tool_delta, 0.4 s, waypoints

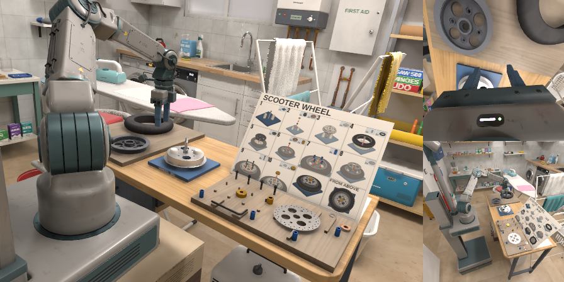R -147 364 1129, 0 100 -1, 28 1 96, 60. Base. Camera 482, 4 35 94, 99 -10 0

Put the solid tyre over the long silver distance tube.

R634585540500500500500 B500500500
